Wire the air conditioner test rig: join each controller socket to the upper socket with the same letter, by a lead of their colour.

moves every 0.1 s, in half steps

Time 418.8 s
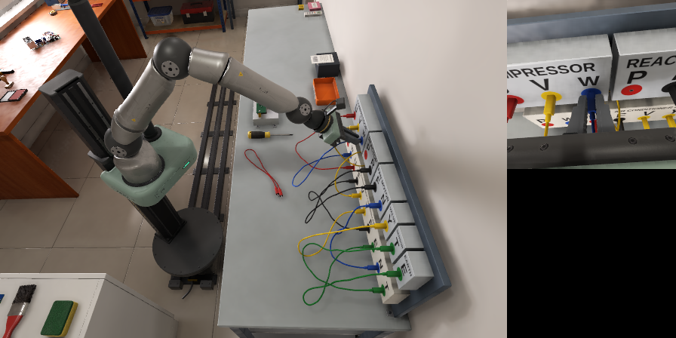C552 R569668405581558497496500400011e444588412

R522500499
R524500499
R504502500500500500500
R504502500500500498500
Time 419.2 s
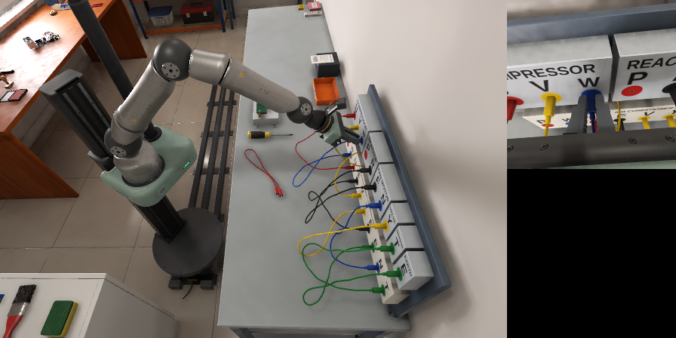C552 R570668405581559497496500400011e444588411

hold
hold
hold
hold
R504500500500500498500
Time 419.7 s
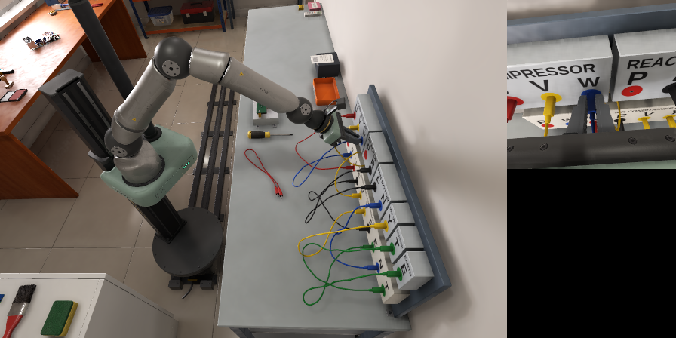C552 R570669405581558496496500400011e444588412

R504500500500500498514
hold
hold
hold
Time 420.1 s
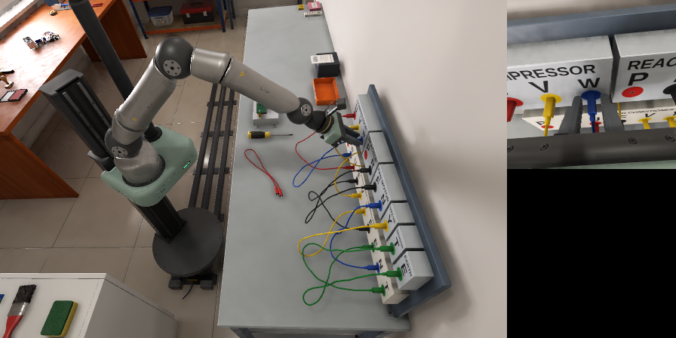C552 R570669405582557497496500400025e444589413

hold
hold
R488492499
R476484501
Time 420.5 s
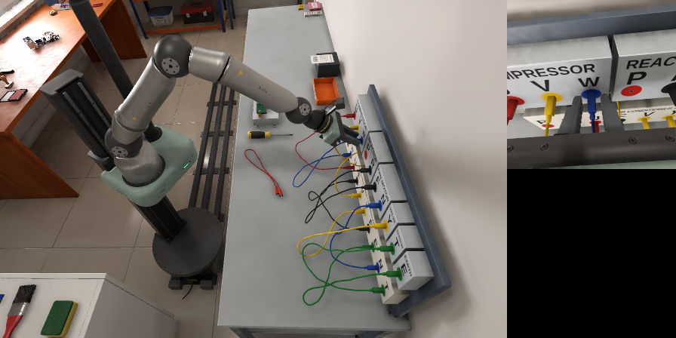C552 R568667405582557496496500400025e444588414

R462474502
R450470503
R424480506500506504500
R403496511501512510500
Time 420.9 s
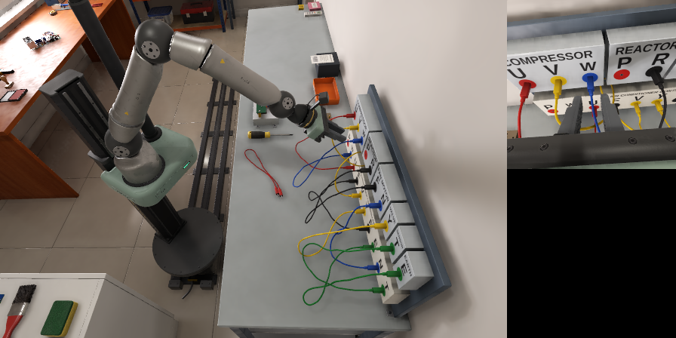C552 R557663405581558495494500400025e434580418

R401510514503524518500
R407522513505536524500
R413530517507544526500
R419534517507546526500
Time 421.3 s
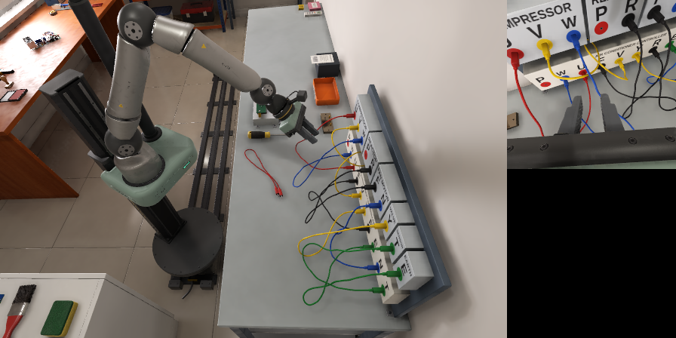C552 R534667409566572477466501406025e423574430

R425538520507548522500
R431544520507552516500
R435548522505552510500
R439552521502552504500e502528576
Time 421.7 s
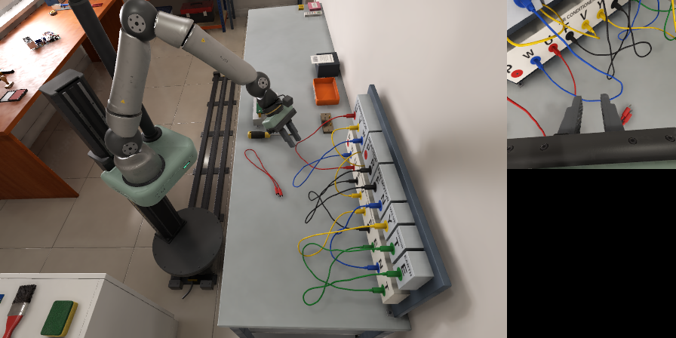C552 R519677413546579460434501425025e420575441

R443554519494552498500
R447556517488552493500
R451558511482548491500
R454562507479546489500
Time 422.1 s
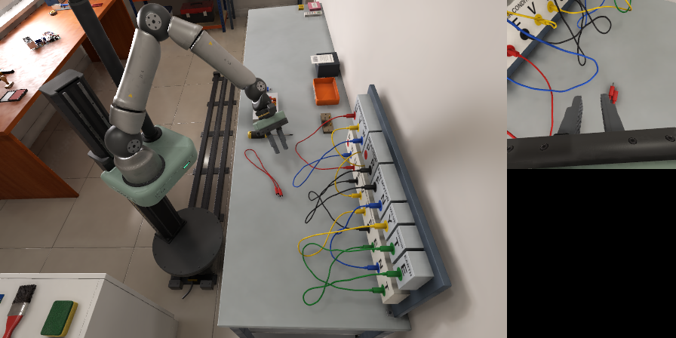C552 R508689416531572438411500455025e421587462

R456568506475544489500
R460572500472540490500
R468564496480528495500
R478552495488518497500e516562537
